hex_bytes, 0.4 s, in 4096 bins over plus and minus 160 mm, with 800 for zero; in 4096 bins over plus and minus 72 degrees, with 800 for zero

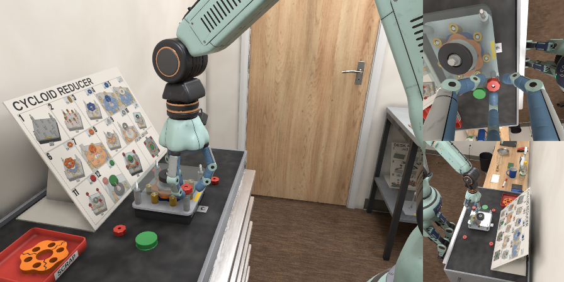R -51 329 577, 1 100 0, 63 0 -78, 34, tips 0 -25 147, 22 13 147, -22 13 146. Base. Camera 1380, 0 37 93, 100 0 0

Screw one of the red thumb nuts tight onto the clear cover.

800800800800800800F1780084A7F47B37D87F48487D67F8800800800
